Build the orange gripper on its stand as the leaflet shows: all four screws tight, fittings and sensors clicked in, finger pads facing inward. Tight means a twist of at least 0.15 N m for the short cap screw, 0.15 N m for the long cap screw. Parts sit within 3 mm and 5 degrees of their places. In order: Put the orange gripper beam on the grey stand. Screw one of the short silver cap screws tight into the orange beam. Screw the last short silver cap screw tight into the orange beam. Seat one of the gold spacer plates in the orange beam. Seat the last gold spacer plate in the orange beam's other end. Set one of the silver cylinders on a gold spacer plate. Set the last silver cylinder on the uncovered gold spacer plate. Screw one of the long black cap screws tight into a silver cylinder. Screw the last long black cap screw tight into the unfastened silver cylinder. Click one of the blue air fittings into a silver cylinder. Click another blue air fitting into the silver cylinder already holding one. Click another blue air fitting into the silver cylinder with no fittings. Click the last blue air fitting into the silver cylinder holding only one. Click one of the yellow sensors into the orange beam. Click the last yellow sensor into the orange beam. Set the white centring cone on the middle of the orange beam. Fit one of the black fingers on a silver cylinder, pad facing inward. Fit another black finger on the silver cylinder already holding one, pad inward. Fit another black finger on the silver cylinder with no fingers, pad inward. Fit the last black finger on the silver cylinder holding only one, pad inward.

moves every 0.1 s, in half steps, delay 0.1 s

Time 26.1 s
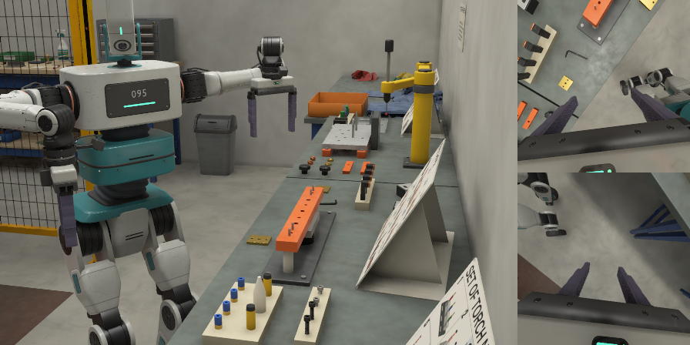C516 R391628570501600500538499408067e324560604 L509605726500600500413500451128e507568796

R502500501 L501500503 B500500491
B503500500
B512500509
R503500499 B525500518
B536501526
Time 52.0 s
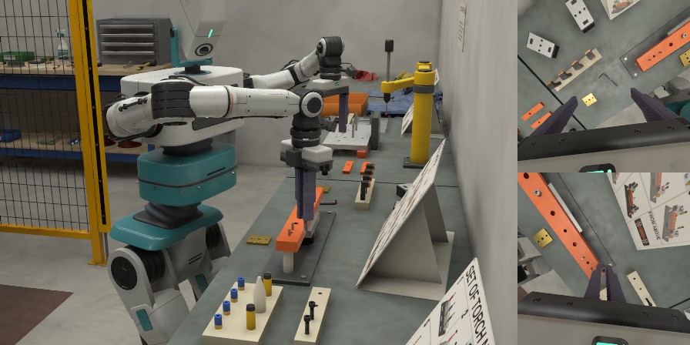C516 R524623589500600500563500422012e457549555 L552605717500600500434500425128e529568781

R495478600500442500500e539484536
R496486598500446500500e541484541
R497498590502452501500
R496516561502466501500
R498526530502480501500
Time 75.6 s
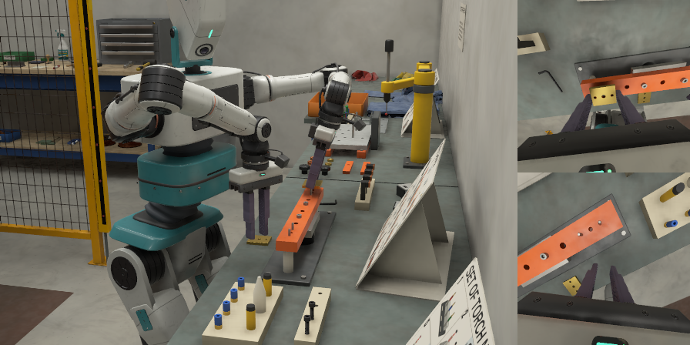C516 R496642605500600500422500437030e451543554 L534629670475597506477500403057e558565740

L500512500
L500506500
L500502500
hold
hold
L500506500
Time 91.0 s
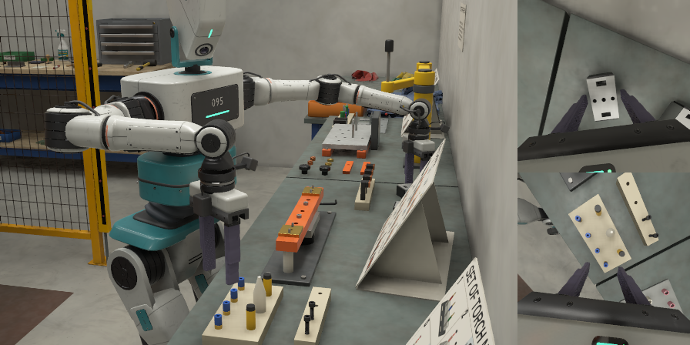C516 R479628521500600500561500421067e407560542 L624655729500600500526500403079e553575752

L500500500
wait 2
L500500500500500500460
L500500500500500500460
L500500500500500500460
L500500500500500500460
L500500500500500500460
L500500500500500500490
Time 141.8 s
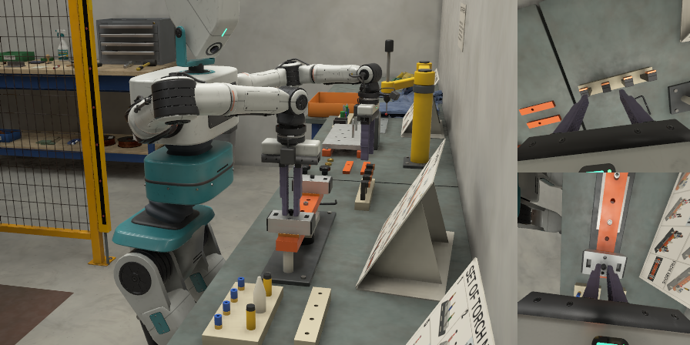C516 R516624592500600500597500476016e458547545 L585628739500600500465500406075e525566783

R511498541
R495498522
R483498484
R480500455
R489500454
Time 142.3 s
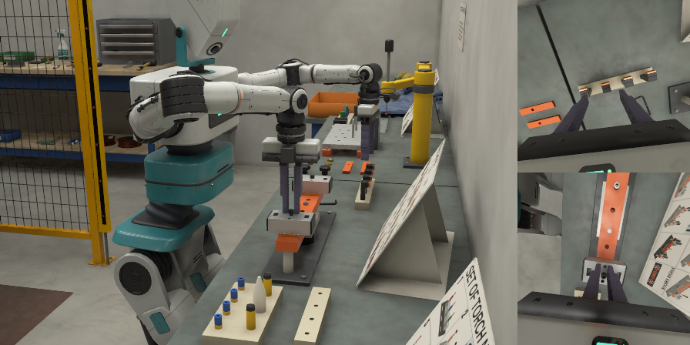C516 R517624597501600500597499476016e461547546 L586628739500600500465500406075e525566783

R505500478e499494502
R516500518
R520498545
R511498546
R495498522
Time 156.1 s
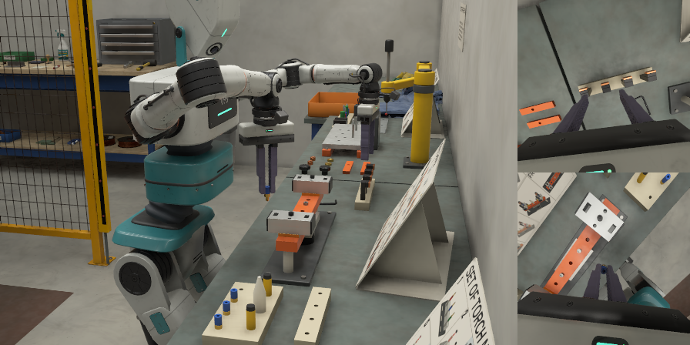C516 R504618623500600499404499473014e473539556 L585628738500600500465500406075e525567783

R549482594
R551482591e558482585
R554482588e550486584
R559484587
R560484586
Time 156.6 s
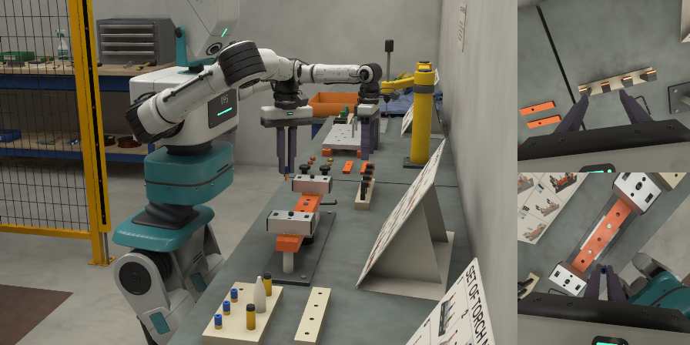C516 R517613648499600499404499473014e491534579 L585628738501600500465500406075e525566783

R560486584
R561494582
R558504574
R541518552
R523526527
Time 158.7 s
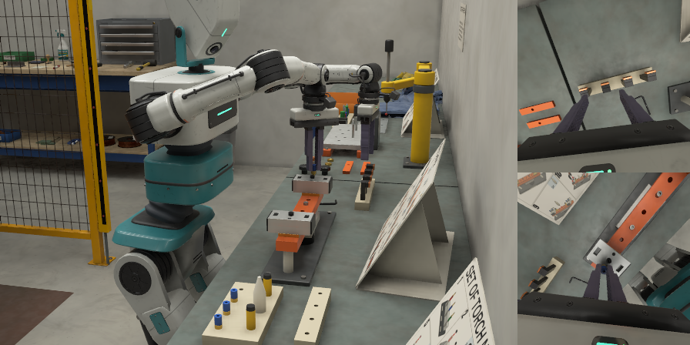C516 R536620675500600500404499473014e504542608 L585628738500600500465500406075e525566783

hold
R500508500
R500518500
R500520500
R500520500
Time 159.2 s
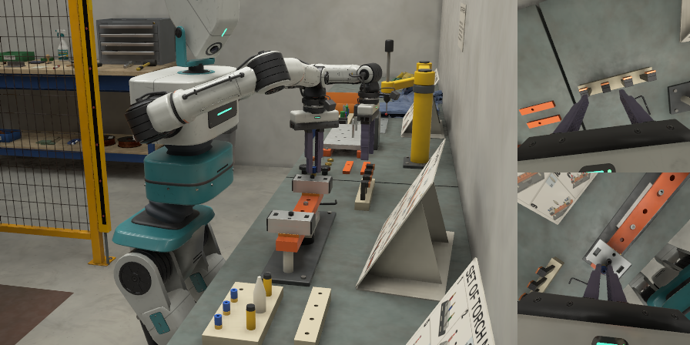C516 R536622675500600500404500473014e504542608 L585628738501600500465500406075e525566783

R500526500
R500528500
R500526500
hold
R500516500
R500508500
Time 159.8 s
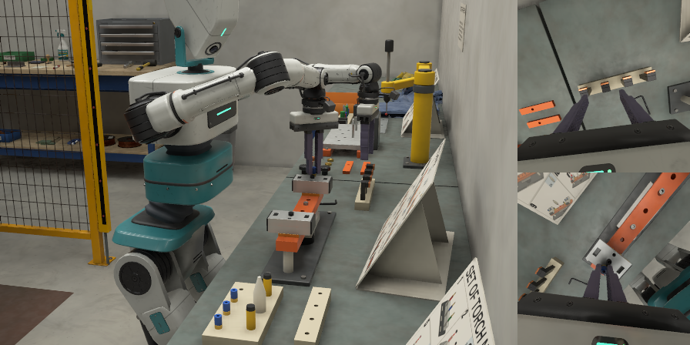C516 R536622675500600500404500473014e504543608 L585628738501600500465500406075e525566783

R500500500
R500492500
hold
hold
R500492500500500500518
hold
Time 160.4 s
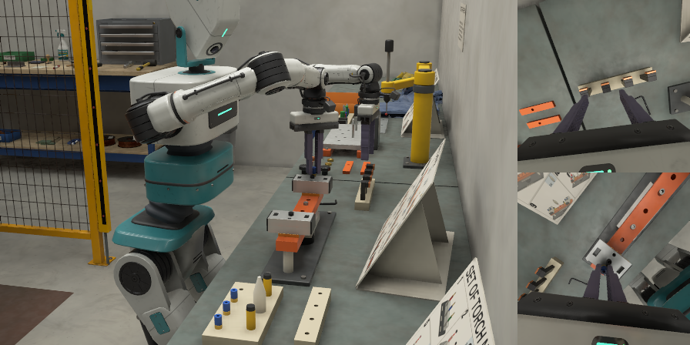C516 R536622675500600500404500473014e504543608 L585628738500600500465500406075e525567783

hold
R500492500
hold
hold
hold
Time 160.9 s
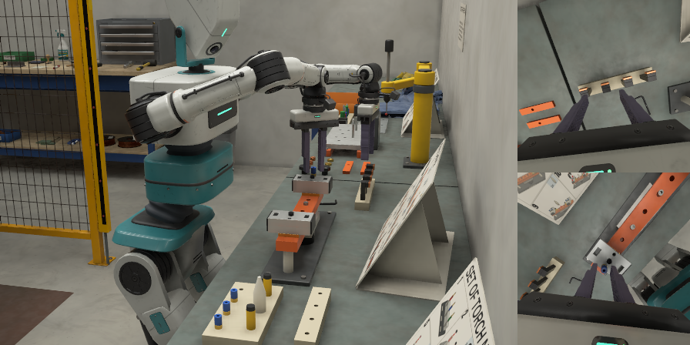C516 R536621675500600500404500473032e504542608 L585628738500600500465500406075e525566783

hold
hold
hold
R500502500
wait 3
R500480500
R498460495
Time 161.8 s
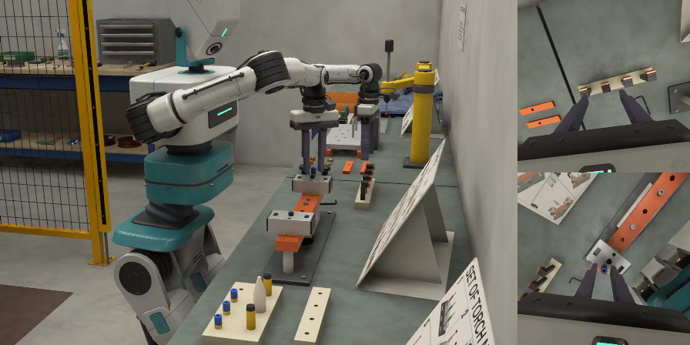C516 R536622675500600500404500473032e504542608 L585628738500600500465500406075e525566783

R489454469
R476458442
R469476418
R464496405
R461510401
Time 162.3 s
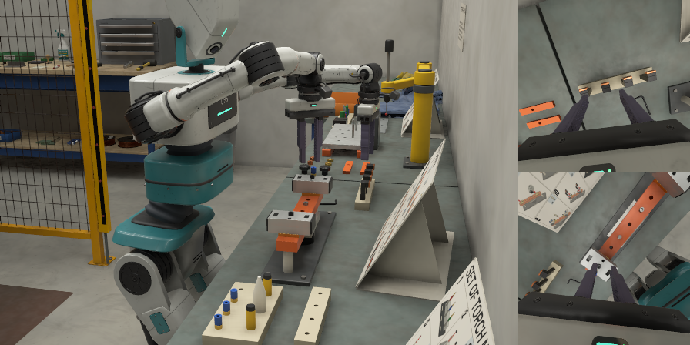C516 R532611663500600500404500473032e499536596 L585628738500600500465500406075e525566783

R459514401
R460516399
R462514399
R461514401
R459516401
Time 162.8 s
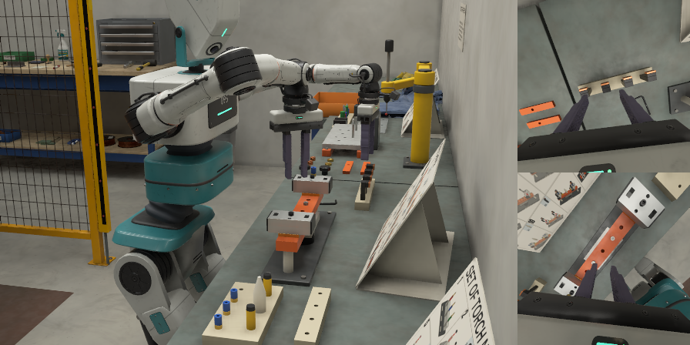C516 R521615636500600501404501473032e486537569 L585628738500600500465500406075e525566783

R460516399
R462514399
R461514401e413524438
R461514401e408528444
R461514401e405534452
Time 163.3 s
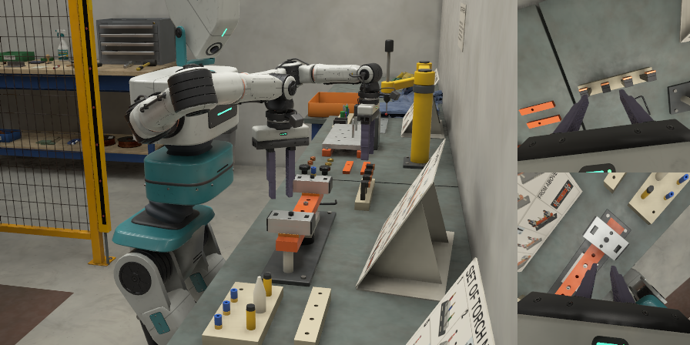C516 R510619608500600501404500473032e464544548 L585628738500600500465500406075e525566783

R462514399
R461514401
R461514401
R460514399
R462516399
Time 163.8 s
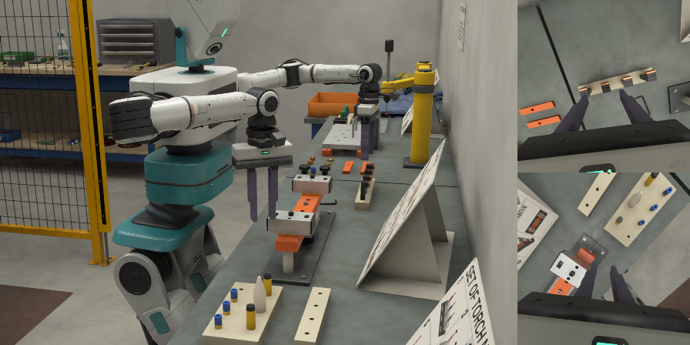C516 R499623580500600501404500473032e436556538 L585628738500600500465500406075e525567783

R462518399
R463524402
R465538407
R468554415
R476572438
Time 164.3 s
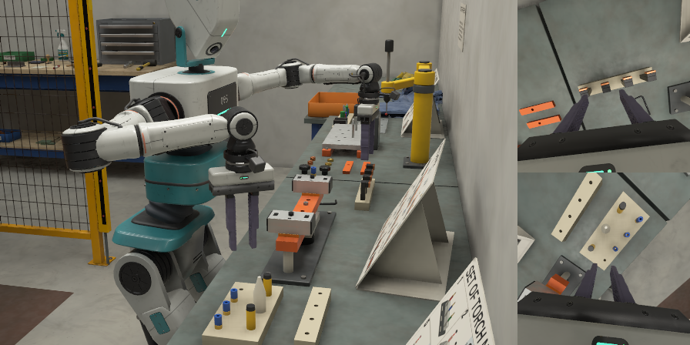C516 R488630553500600501404500473032e414569538 L585628738500600500465500406075e525567783

R486584462
R495572481498498499500
R500550494
R500530500498500499500
R500516500
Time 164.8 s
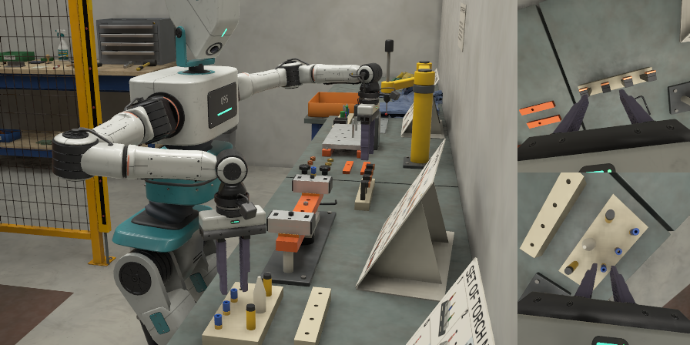C516 R484648544500600500404500472032e410572540 L585628738500600500465500406075e525566783

R502508501
hold
R500502500
hold
hold
hold
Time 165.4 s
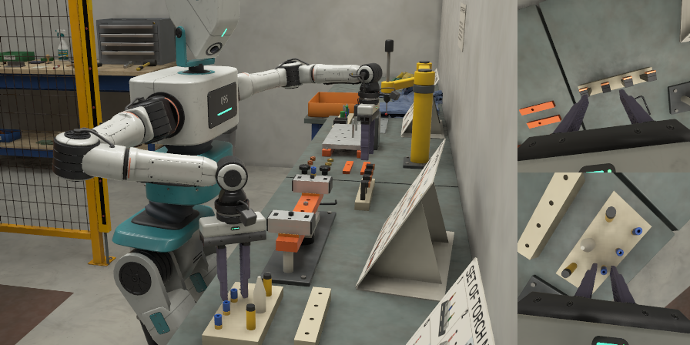C516 R484651544500600500404500472032e410572540 L585628738500600500465500406075e525566783

R500500500500500500468
hold
hold
hold
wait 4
R500478500
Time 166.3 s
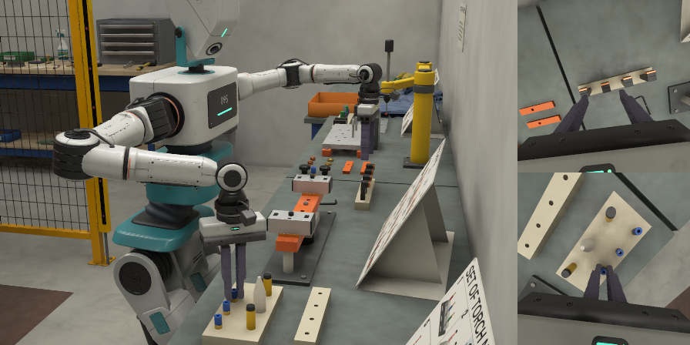C516 R484651544500600500404500472014e410572540 L585628738500600500465500406075e525566783

R501456503
R501434513
R504420528
R509424551
R514438575
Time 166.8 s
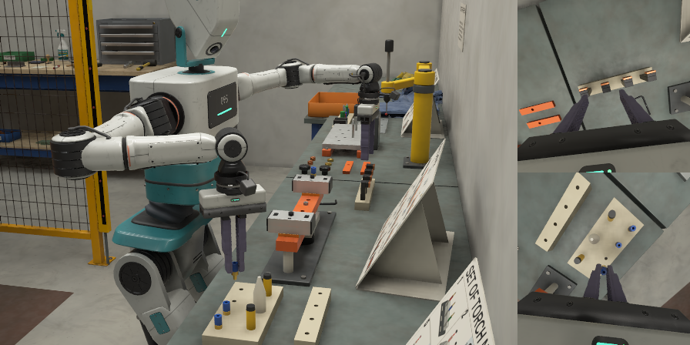C516 R485635548501600500404500473014e409572540 L585628738500600500465500406075e525566783

R516454591
R517470600e551464491
R518478603e561454493
R520482602e572450498
R524484603
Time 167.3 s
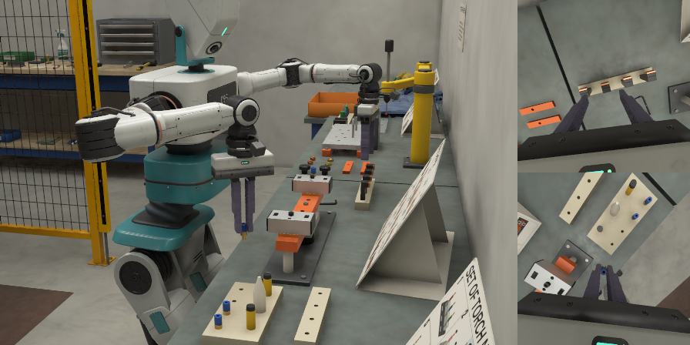C516 R489625574500600499404500472014e423563537 L585628738500600500465500406075e525566783

R529484603
R530484604
R533482603
R538482601e601446542
R541484599e599448554
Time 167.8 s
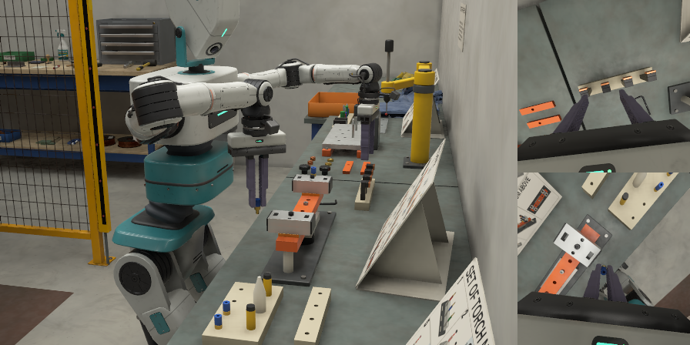C516 R497620602500600499404499472014e450548542 L585628738500600500465500406075e525567783

R543484598
R548482598
R551482597
R554484594
R555484590
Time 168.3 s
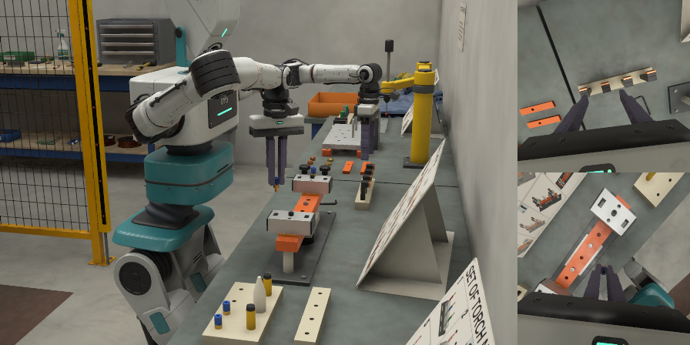C516 R510615629499600499404499472014e477537560 L585628738500600500465500406075e525566783

R558482589
R561484588
R563486589
R561494586
R558504579
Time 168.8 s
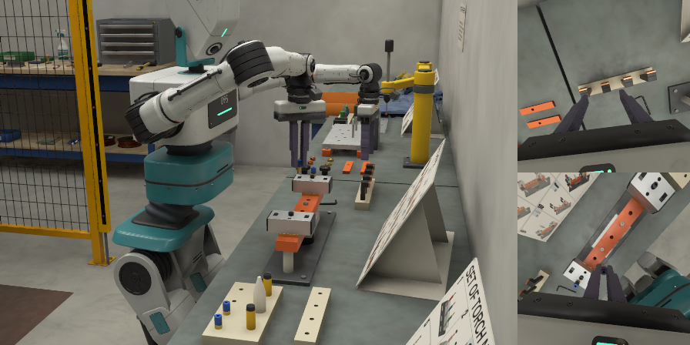C516 R526611654499600499404499472014e494535584 L585628738501600500465500406075e525566783

R543516557
R526526530
R512522512
R506514502
R502510501
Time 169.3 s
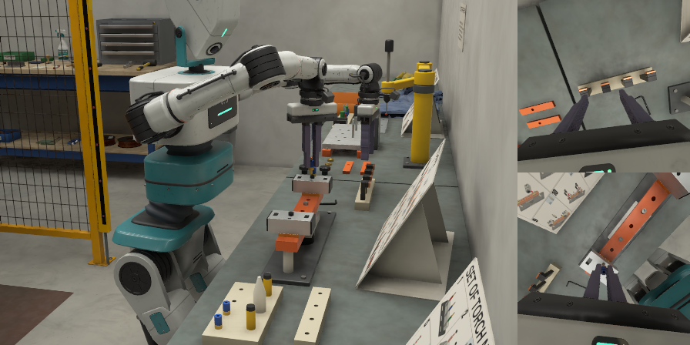C516 R534615665500600500404500472014e501538598 L585628738500600500465500406075e525566783

hold
hold
R501500498
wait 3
R500506500
R500512500
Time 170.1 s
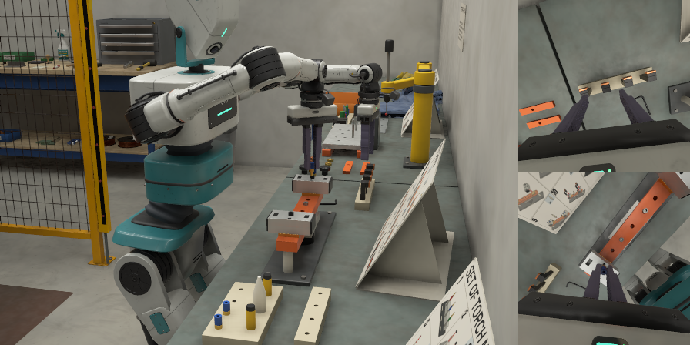C516 R534616665500600500404500472014e501539598 L585628738500600500465500406075e525566783

R498512499
R500512500
R501514498
R500514500
hold
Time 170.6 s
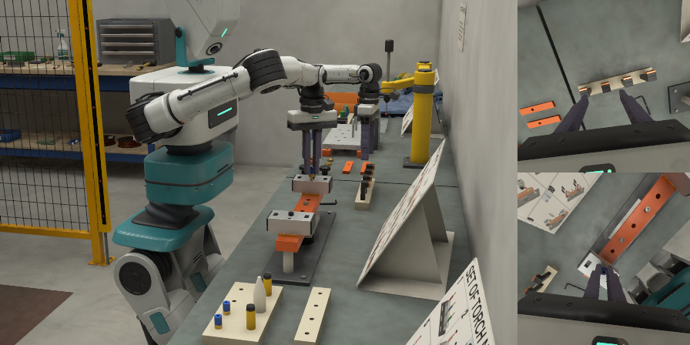C516 R534620665500600500404500472014e502540598 L585628738500600500465500406075e525566783

hold
hold
R500510500
R500518500
R501520498
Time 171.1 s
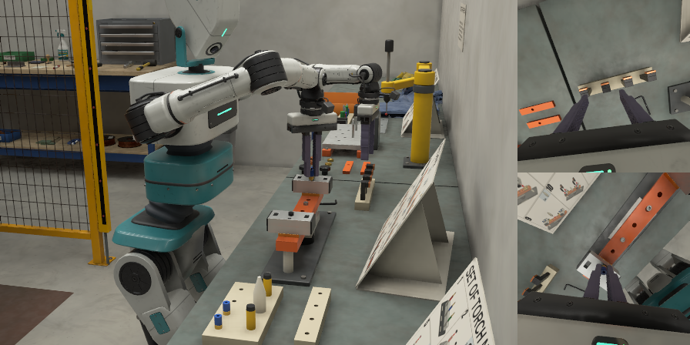C516 R534622665500600500404500472014e502541598 L585628738500600500465500406075e525566783

R501520498
R501526498
R501528498
R501526498
hold
R501518498
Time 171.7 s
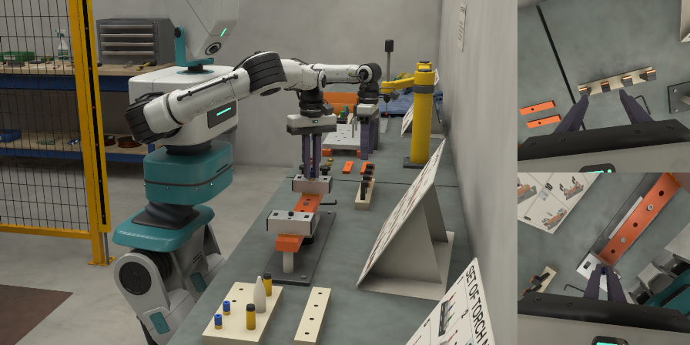C516 R534622665500600500404500473014e502542598 L585628738501600500465500406075e525566783

R501510498
R501502498
R501496498
R501494498
hold
hold
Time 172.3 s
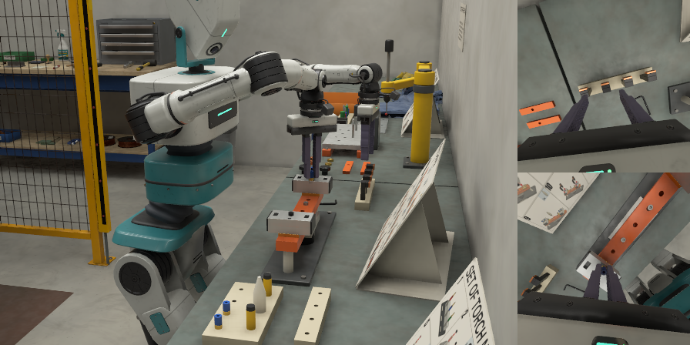C516 R534622665500600500404500472014e502542598 L585628738500600500465500406075e525567783

R501494498500500500518
hold
hold
hold
hold
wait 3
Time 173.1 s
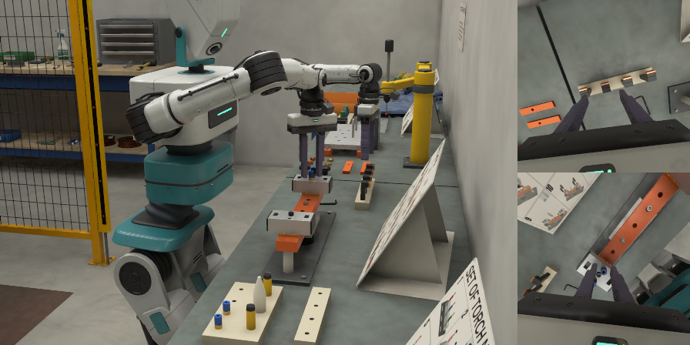C516 R534622664500600500404500472032e502541597 L585628738500600500465500406075e525566783

R500480500
R499462497
R491454475500502500500
R480458448500504500500
R469476424500504500500
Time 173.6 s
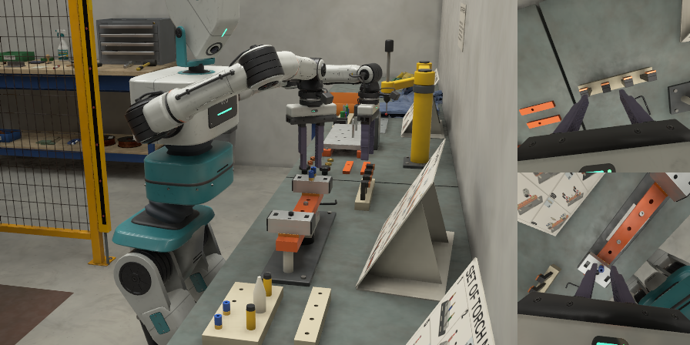C516 R533614661500600500404500473032e500538595 L585628739500600500465500406075e525566783

R464494409500504500500
R462506404499504502500e451494415
R462512404499504502500
R462514404497504501500
R462514404497506501500
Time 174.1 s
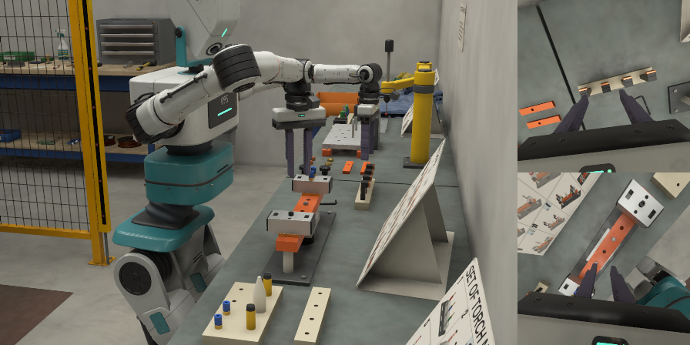C516 R522613635501600501403501477032e487535572 L585628738500600500465500406075e525567783

R461514406499506502500
R462512404499504502500
R462512404499506502500
R463514407497506501500
R463514407497506501500
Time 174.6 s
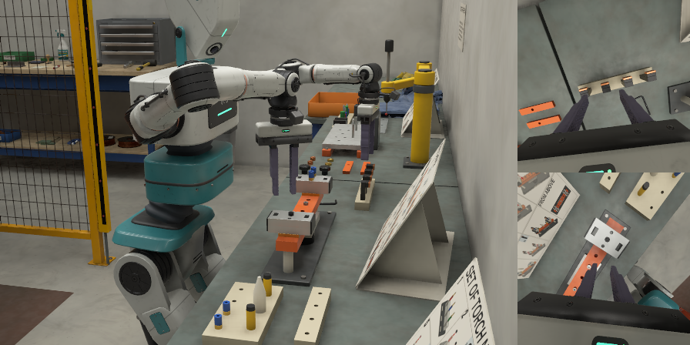C516 R512617609501600501402501483032e467542551 L585628738500600500465500406075e525567783

R464512405e409530453
R462512404499504502500e410534462
R461514406499506502500e411540469
R462514404497506501500e412540478
R464512405498506499500
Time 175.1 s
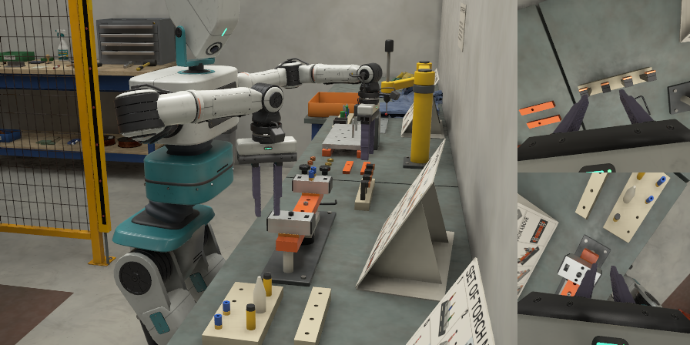C516 R501621582500600501401500488032e442552539 L585628738500600500465500406075e525566783

R464512405498506499500
R462514404497506501500
R462514404497506501500
R464514405497506501500
R464518405
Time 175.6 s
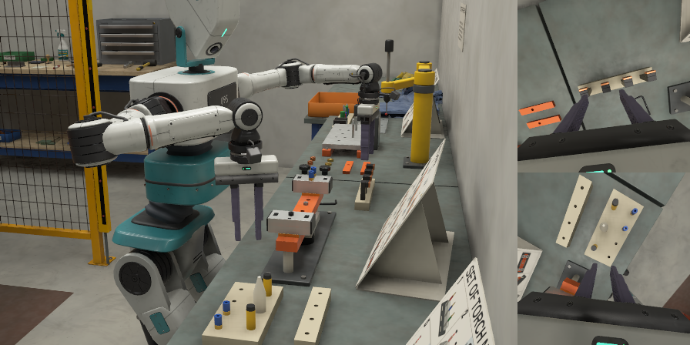C516 R490624556501600501400501493032e419565538 L585628738500600500465500406075e525567783

R465526407497504501500
R468542415497506501500
R473558424
R481574447498504499500
R491580470498504499500
